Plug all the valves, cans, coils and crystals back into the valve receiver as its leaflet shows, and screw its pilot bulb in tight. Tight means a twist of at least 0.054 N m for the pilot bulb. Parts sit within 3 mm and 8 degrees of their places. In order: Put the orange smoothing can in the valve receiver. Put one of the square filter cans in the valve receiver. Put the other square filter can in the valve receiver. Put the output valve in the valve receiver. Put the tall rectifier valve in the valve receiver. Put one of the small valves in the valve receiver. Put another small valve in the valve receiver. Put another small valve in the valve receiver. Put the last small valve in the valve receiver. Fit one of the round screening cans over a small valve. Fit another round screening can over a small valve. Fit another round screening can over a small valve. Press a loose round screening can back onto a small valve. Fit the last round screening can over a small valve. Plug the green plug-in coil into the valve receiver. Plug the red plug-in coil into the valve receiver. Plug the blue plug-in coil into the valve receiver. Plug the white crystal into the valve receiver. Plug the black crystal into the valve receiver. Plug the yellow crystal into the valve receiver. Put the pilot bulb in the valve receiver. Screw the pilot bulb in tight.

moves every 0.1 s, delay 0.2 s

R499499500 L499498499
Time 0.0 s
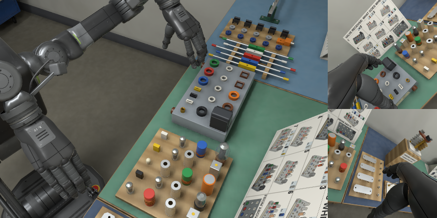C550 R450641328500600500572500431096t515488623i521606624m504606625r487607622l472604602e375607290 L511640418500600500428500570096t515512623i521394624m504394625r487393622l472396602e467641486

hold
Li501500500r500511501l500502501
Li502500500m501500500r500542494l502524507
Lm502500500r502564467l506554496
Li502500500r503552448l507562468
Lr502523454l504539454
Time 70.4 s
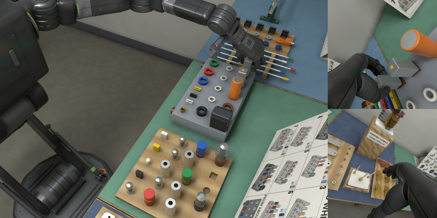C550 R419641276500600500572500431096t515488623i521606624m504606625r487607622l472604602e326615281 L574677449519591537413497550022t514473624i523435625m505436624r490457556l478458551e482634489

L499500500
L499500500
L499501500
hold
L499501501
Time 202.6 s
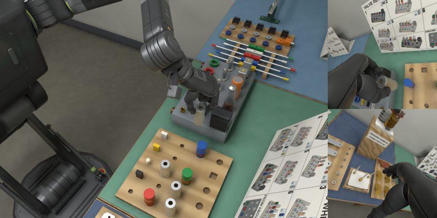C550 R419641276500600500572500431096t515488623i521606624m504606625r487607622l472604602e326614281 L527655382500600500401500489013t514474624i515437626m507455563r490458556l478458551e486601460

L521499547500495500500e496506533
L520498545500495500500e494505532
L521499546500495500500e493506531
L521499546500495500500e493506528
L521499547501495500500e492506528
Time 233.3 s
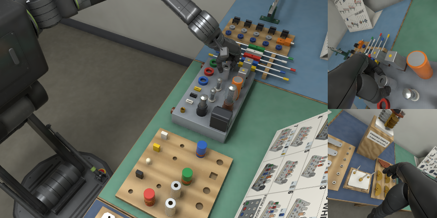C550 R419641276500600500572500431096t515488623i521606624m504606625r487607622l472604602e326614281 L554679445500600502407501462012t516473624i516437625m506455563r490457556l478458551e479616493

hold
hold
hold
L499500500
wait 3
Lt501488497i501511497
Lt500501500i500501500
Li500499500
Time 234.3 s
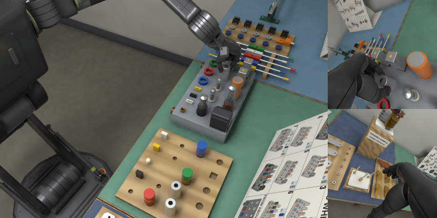C550 R419641276500600500572500431096t515488623i521606624m504606625r487607622l472604602e326614281 L554679445500600502407501462012t516473624i516437625m506455563r490457556l478458551e479616493

Lt500502500i500499500
Lt500501500i500498500
Lt500502500i500498500
Lt500506500i500493500m500501504r500502503l500502503
Lt500504500i500493500m500501506r500503504l500501503
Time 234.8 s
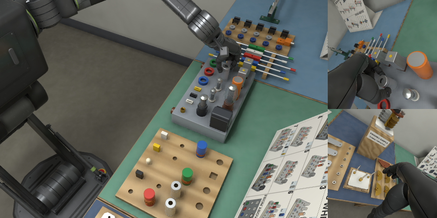C550 R419641276500600500572500431096t515488623i521606624m504606625r487607622l472604602e326614281 L554679445500600502407501462016t515476624i516434626m506455563r490457556l478458551e479616493

Lm500500507r500500505l501502506
Lm500500506r500500503l500501504
Lm500500505r500500502l500500503
Lm500501504r500500502l500500502
L499497501r500500502
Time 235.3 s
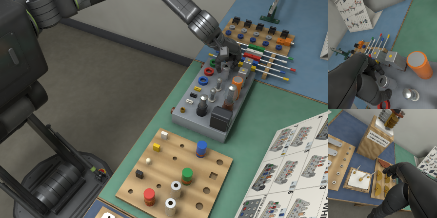C550 R419641276500600500572500431096t515488623i521606624m504606625r487607622l472604602e326614281 L554679445500600502407501462023t515480624i516427626m506456572r490459562l478460557e479616493

L500494500m500500501r500500502
L500489500r500500502l501500501
L500485500r500500502
L499481501i499500500
L499476500r500501501l500501501
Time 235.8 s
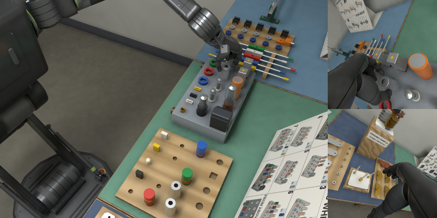C550 R419641276500600500572500431096t515488623i521606624m504606625r487607622l472604602e326614281 L554676445500600502407501462023t515480624i516427626m506457574r490459565l479460559e479615493

L499474500r500501501
L499474500
L499478500
L499480500
L500486500
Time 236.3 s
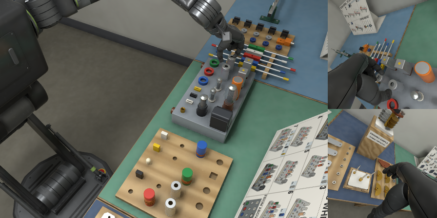C550 R419641276500600500572500431096t515488623i521606624m504606625r487607622l472604602e326614281 L554664445500600502407501462023t515480624i515427626m506457574r490460566l479461560e478613494

hold
L499497500
hold
hold
L500499500
hold
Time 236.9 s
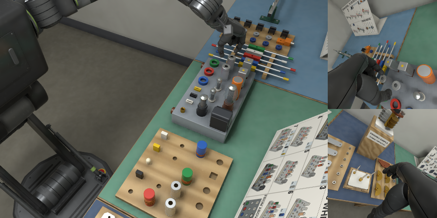C550 R419641276500600500572500431096t515488623i521606624m504606625r487607622l472604602e326614281 L554661445500600502407501462023t515480624i515427626m506457574r490460566l479461560e478612494

L498499496
L494499489e502495495
L491499481e503494492
L489499475500501500500e505495489
L486500470e506496486
L484498464499501500500e507494483
L482499460499502500500e508494479
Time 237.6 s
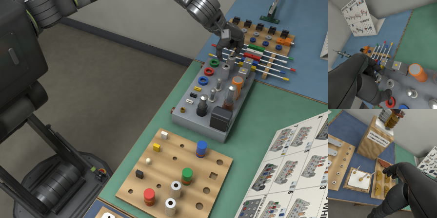C550 R419641276500600500572500431096t515488623i521606624m504606625r487607622l472604602e326614281 L551661437500600502407501463023t515480624i515427626m506457574r490460566l479461560e480610490

L481498456
L480500455500502501500
L481498453
L480498455500502500500
L479498455e507493467
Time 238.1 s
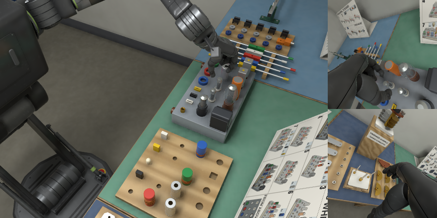C550 R419641276500600500572500431096t515488623i521606624m504606625r487607622l472604602e326615281 L542661417499600502406500466023t515480624i515427626m506457574r490460566l479461560e485607477

L478499456499502500500e505491466
L478499454499502500500
L479500455
L479499454500502500500
L480499454
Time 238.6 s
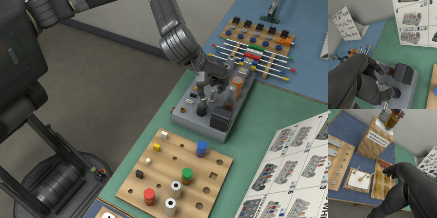C550 R419641276500600500572500431096t515488623i521606624m504606625r487607622l472604602e326615281 L532661394500600501405500468023t515480624i515427626m506457574r490460566l479461560e487604460

L479499454499502500500e498498458
L479498454499502500500e495496458
L479497454499502500500
L480498455499502500500
L480499456499502500500
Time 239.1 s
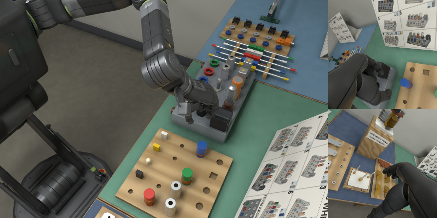C550 R419641275500600500572500431096t515488623i521606624m504606625r487607622l472604602e326615281 L522661371500600501404500471023t515480624i515427626m506457574r490460566l479461560e486603439

L481500457
L481500456499502500500e485503457
L482505458499503499500e484505459
L484514463e485510463
Re499499500 L487524473e488516471
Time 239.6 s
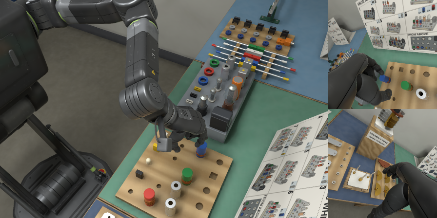C550 R419641275500600500572500431096t515488623i521606624m504606625r487607622l472604602e326615281 L513661348499600500403499474023t515480624i515427626m506457574r490460566l479461560e480605419

L492528485e493516482
L496532495
L499526500
L500520501
L499516501500500500500
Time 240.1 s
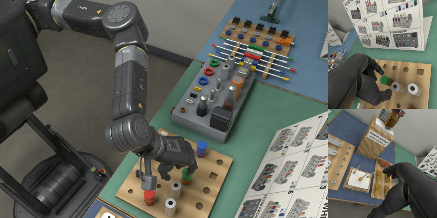C550 R419641275500600500572500431096t515488623i521606624m504606625r487607622l472604602e326615281 L508673338500600500403500475023t515480624i515427626m506457574r490460566l479461560e477613410

L499509501
hold
hold
hold
hold
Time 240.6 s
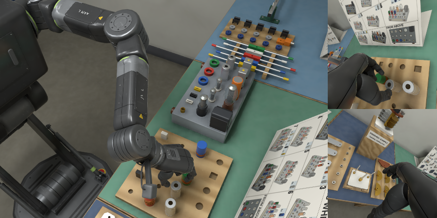C550 R419641275500600500572500431096t515488623i521606624m504606625r487607622l472604602e326615281 L508679338500600500403500475023t515480624i515427626m506457574r490460566l479461560e477616410

L500499501
L499501501
L499505501
L499509501
L500513502
L499515502
L498515503
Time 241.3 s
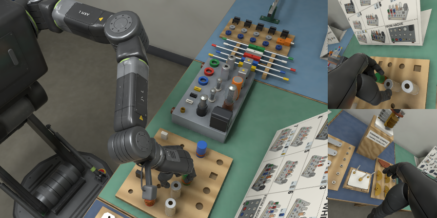C550 R419641275500600500572500431096t515488623i521606624m504606625r487607622l472604602e326615281 L508682337500600500403500475023t515480624i515427626m506457574r490460566l479461560e477618409

L498512502
L499510502
L500507502
hold
hold
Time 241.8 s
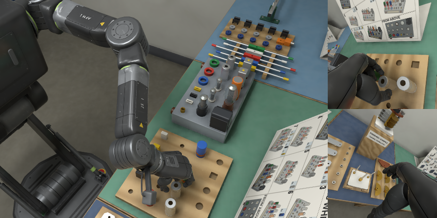C550 R419641275500600500572500431096t515488623i521606624m504606625r487607622l472604602e326615281 L508689338500600500403500475023t515480624i515427626m506457574r490460566l479461560e477622409

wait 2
L500499501
Lt500495500i500506500
hold
Li500506500
Lt499496500i500506500
Li500506500
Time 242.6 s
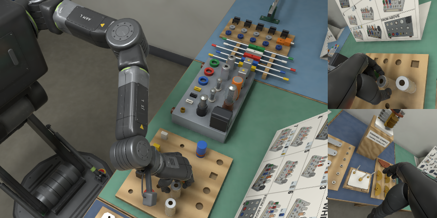C550 R419641275500600500572500431096t515488623i521606624m504606625r487607622l472604602e326615281 L508690338500600500403500475017t515476624i515431626m506457574r490460566l479461560e477622409

Lt500497500i501506500
Lt501497499i501505498
Lt502489497i502512496m500500498r500500498l500499498
Lt502481494i503518493m500500497r500500497l501500497
Lt502479493i503519493m500500497l501499497
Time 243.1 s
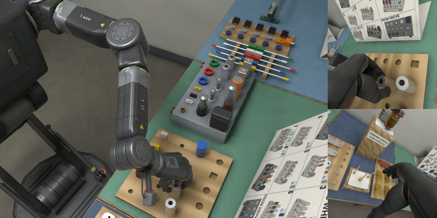C550 R419641275500600500572500431096t515488623i521606624m504606625r487607622l472604602e326615281 L508689338500600500403500475014t515475624i516436626m506457574r490460566l479461560e477622409

Lt502479494i503520493m500500497r500500497l501499497
Lt501483496i502516495m500500497r500500497
Lt500491498i500510497m500500497l500500498
Li500509497m500500497r500500497l500500498
Lt501491498m500500497l500500498
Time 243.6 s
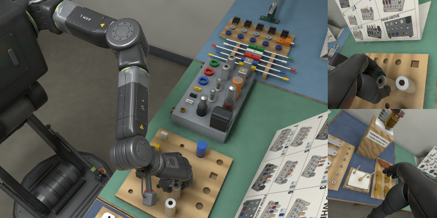C550 R419641275500600500572500431096t515488623i521606624m504606625r487607622l472604602e326615281 L508690338500600500403500475011t515473624i516437625m506456569r490460561l479460555e477622409

Lm500500497r500499497l500499498
hold
L500498502m500500497r500499498l500499498
L501498503
hold
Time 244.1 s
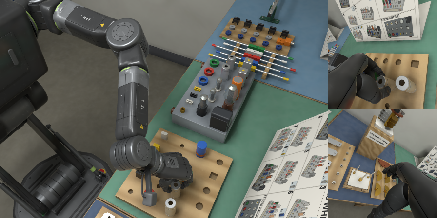C550 R419641275500600500572500431096t515488623i521606624m504606625r487607622l472604602e326615281 L508690338500600500403500475012t515474624i515437625m507456565r490459558l479459552e477622409

Lm500499499r500499499
hold
hold
L499496501i501509498r499498499e498495498
L499493501
L500488501
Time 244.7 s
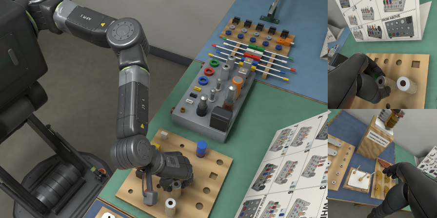C550 R419641275500600500572500431096t515488623i521606624m504606625r487607622l472604602e326614281 L508689338500600500403500475013t515474624i515437625m507455562r490458556l478458551e477621410

L499486502
L500482501
L500479501
L500475501
L500472501
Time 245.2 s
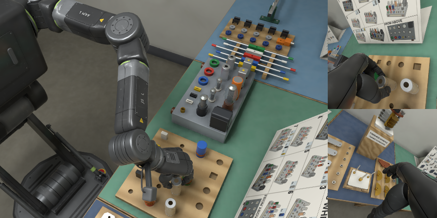C550 R419641275500600500572500431096t515488623i521606624m504606625r487607622l472604602e326614281 L508682338500600500403500475013t515473624i515436625m507455562r489457556l478458551e477617410

L499468501
L500465502e498481500
L500461503e497478502
L502460506e498479505
L506463517e504480515
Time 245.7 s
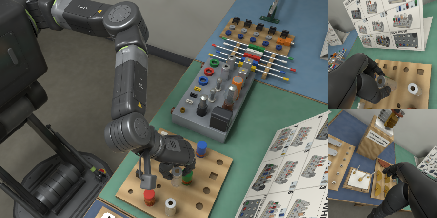C550 R419641275500600500572500431096t515488623i521606624m504606625r487607622l472604602e326614281 L508667338500600500403500475013t515473624i515436625m507455562r489457556l478458551e477609411

L511471531500499500500e510483527
L516481541500498500500e514487536
L518492546500498501500e515493539
L518498547500498501500
L518499548500498500500
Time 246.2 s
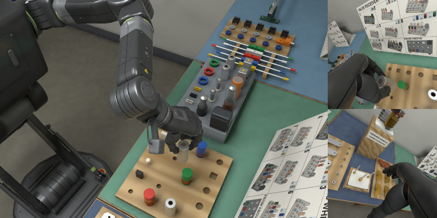C550 R419641276500600500572500431096t515488623i521606624m504606625r487607622l472604602e326615281 L514655352500600500404500474013t515473624i515436625m507455562r489457556l478458551e481602425

L517499547500498500500
L518498547500498500500
L519499546500498500500t501489498i502511497e505498539
L520499546501498500500t501490498i501510497
L520499546501498500500
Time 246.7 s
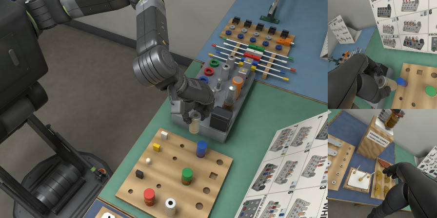C550 R419641275500600500572500431096t515488623i521606624m504606625r487607622l472604602e326615281 L523655375500600499404500471012t515473624i515436625m507455562r489457556l478458551e486602446

L519500545500498500500
L519500546500498500500
L518499546500498500500e497503537
L518499546500498500500e495502536
L517499545500498500500e494503534
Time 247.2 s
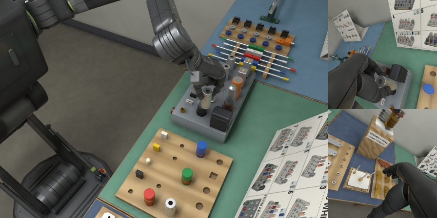C550 R419641276500600500572500431096t515488623i521606624m504606625r487607622l472604602e326615281 L532655396500600500405500467012t515473624i515436625m507455562r489457556l478458551e486603465

L518499545500498500500e494505532
L518498543500498500500
L517497541500498500500
L515500538500498500500
L513500534500498500500
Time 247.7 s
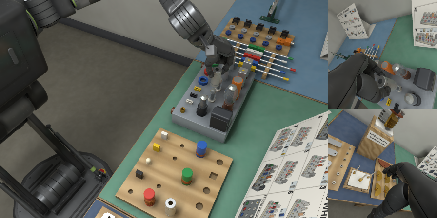C550 R419641276500600500572500431096t515488623i521606624m504606625r487607622l472604602e326614281 L541655418500600500407500464012t515473624i515436625m507455562r489457556l478458551e483605480

L511502530500498499500
L508506524
L506511518
L503515511
L501515505e499503503
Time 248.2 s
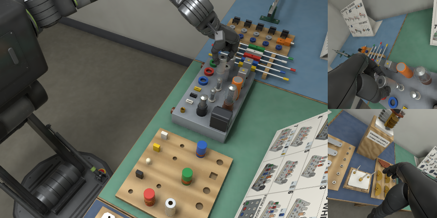C550 R419641276500600500572500431096t515488623i521606624m504606625r487607622l472604602e326614281 L547657431500600500407500462012t515473624i515436625m507455562r489457556l478458551e480609489

L499513501e500501500
L499509499500500500500
L499505499
L499501500
hold
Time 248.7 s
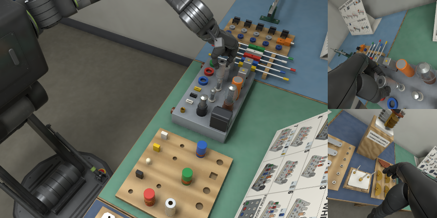C550 R419641276500600500572500431096t515488623i521606624m504606625r487607622l472604602e326615281 L547664432500600500407500462012t515473624i515436625m507455562r489457556l478458551e480610489

hold
hold
hold
L499499499
hold
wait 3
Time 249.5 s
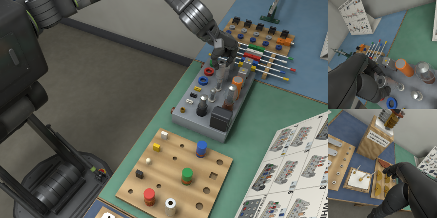C550 R419641276500600500572500431096t515488623i521606624m504606625r487607622l472604602e326615281 L547664432500600500407500462012t515473624i515436625m507455562r489457556l478458551e480610489

L500500500500500501500
L501502499501500501500
L501503498
L501503498501500500500
L500503499
L499504500
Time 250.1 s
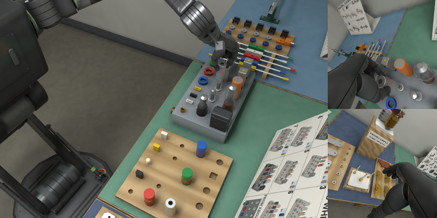C550 R419641276500600500572500431096t515488623i521606624m504606625r487607622l472604602e326615281 L547665431499600501407500462012t515473624i515436625m507455562r489457556l478458551e481611488

L499505501
L499505501
L499505501
L499504500
L500504500
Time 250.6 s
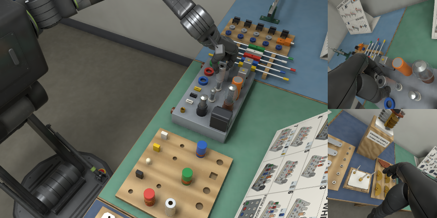C550 R419641276500600500572500431096t515488623i521606624m504606625r487607622l472604602e326615281 L547668431499600501407500462012t515473624i515436625m507455562r489457556l478458551e481612488

L500505500
L500505501
L499505501
L499505501
L499505500
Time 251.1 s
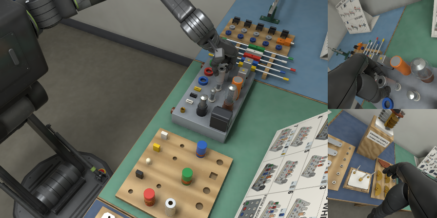C550 R419641276500600500572500431096t515488623i521606624m504606625r487607622l472604602e326615281 L547670431499600501407500462012t515473624i515436625m507455562r489457556l478458551e482613488

L499505500
L499505500
L499505501
L499505501
L499505500
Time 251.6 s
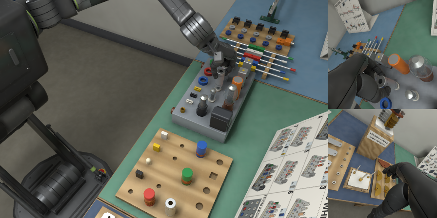C550 R419641276500600500572500431096t515488623i521606624m504606625r487607622l472604602e326615281 L547673431499600501407500462012t515473624i515436625m507455562r489457556l478458551e482614487

L499505500
L499505500
L499505500
L499504500
L499503500
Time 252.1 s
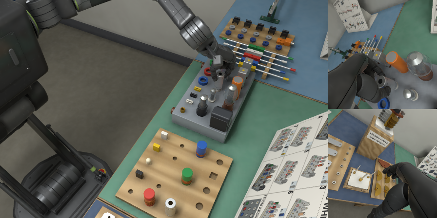C550 R419641276500600500572500431096t515488623i521606624m504606625r487607622l472604602e326615281 L547677431499600501407500462012t515473624i515436625m507455562r489457556l478458551e482615487

L499502501
L499502501
L500502501
L500503500
L499503500
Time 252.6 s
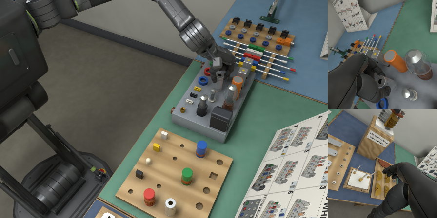C550 R419641276500600500572500431096t515488623i521606624m504606625r487607622l472604602e326615281 L547678431499600501407500462012t515473624i515436625m507455562r489457556l478458551e482615487

L499502500
L499501500
L499502500
L499502500
L499503501
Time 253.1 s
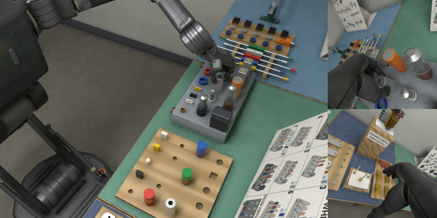C550 R419641276500600500572500431096t515488623i521606624m504606625r487607622l472604602e326615281 L547680431499600501407500462012t515473624i515436625m507455562r489457556l478458551e482616487

L499504501t501488497i502511497
L499504501500500501500t501486496i502514496
L500499500500500500500t502483495i503517495
L499499500t501482494i503519494
L499499500500500500500
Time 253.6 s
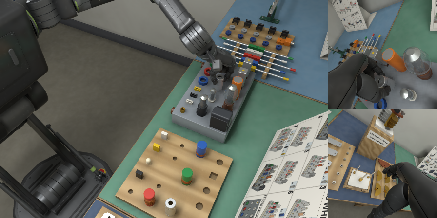C550 R419641276500600500572500431096t515488623i521606624m504606625r487607622l472604602e326615281 L547680431499600501407500462011t515472624i515436625m507455562r489457556l478458551e482616487

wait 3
Lt501485495i503517494
L499498501500500501500t501493498i502510497
hold
Lt500491498i501511497
Lt500488497i501513496
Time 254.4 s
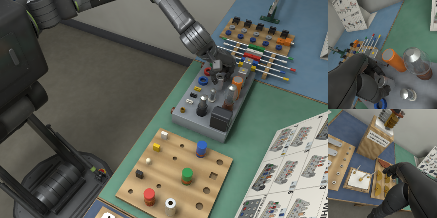C550 R419641276500600500572500431096t515488623i521606624m504606625r487607622l472604602e326615281 L547680431499600501407499462011t516472624i516436625m507455562r489457556l478458551e482616487

Lt500491498i501510498
Lt500489497i502512497
Lt500487497i502514496
Lt500492498i502510497
Lt500490497i502512496
Lt500487496i502515495
Lt500492498i501510498
Lt500489497i502512497
Lt500487497i502514496
Lt500492498i502510497
Lt500496499i501505499
Lt500500499i500500501
Lt500501500i500499500
Lt500502500i500499500
Lt500502500i500498499
Lt500503500i500498499
Lt499506500i499491499m500501504r500502504l500501503
Li499493500m500501506r500501503
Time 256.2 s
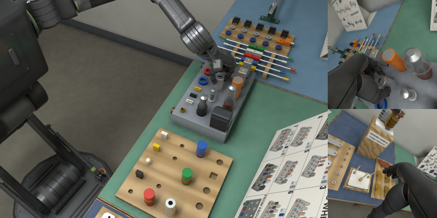C550 R419641276500600500572500431096t515488623i521606624m504606625r487607622l472604602e326615281 L547680431498600501407499462016t516475624i516433626m507455562r489457556l478458551e482616487

Li500496500m500499507r500502507l501502506
Lm500500506r500500504
Lt500500501i500501500m500500506r500500504l500500503
Lr500500502l500500502
L500497501r500500502l500500502
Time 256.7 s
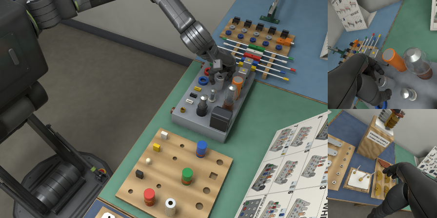C550 R419641276500600500572500431096t515488623i521606624m504606625r487607622l472604602e326615281 L547680431498600501407499462024t515480624i515427625m507456572r490459563l479461557e482616487

L500494501
L499490500r500500501
L498487500r500501501
L498484500
L499482501r500501501
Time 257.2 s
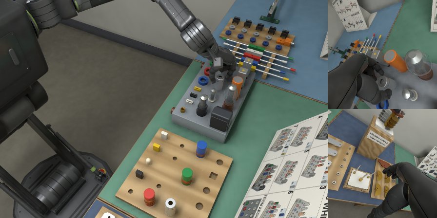C550 R419641276500600500572500431096t515488623i521606624m504606625r487607622l472604602e326615281 L547677431498600501407499462023t515479625i515427625m507456574r490459565l478461559e482615487

L499482501
L499484501
L499488500
hold
hold
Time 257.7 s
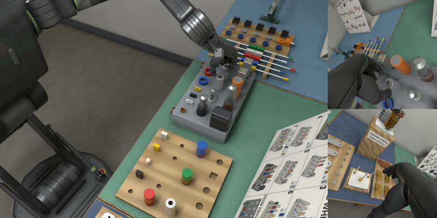C550 R419641276500600500572500431096t515488623i521606624m504606625r487607622l472604602e326615281 L547669431499600501407499462023t515479625i515427625m507456574r490460566l478461559e481613488

hold
L503499506
L506499512500499499500
L509499520
L510499523499499499500
L511499523499499499500
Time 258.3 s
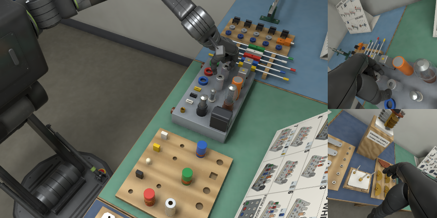C550 R419641276500600500572500431096t515488623i521606624m504606625r487607622l472604602e326615281 L549669434499600501408500461023t515479625i515427625m507456574r490460566l478461559e481614490

L510499521499498499500e495499509
L508499516
L505498512
L502499507
hold
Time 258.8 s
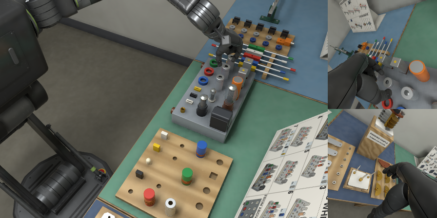C550 R419641276500600500572500431096t515488623i521606624m504606625r487607622l472604602e326614281 L553669444500600500409500460023t515479625i515427625m507456574r490460566l478461559e479614494

hold
hold
L500503500
L500507499
L500512499
L500514499
